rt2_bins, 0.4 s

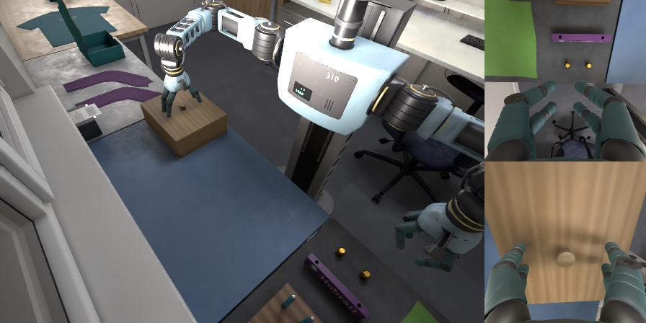R 333 -400 116, -3 0 -100, -99 11 3, 112, tips 18 -65 131, 19 66 131, -19 66 131, -19 -67 131. L 348 406 222, 1 0 -100, -11 -99 0, 26, tips 19 21 131, 19 -21 131, -19 -21 131, -19 21 131. Base. Camera 741 259 716, -48 -41 -78, -69 73 4

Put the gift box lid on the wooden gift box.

0 128 128 143 128 128 128 0 128 128 128 128 128 128 128 128 128 128 128 128 128 128 128 128 128 128 196 128 128 128 128 128 128 128 128 128 128 128 128 128 128 128
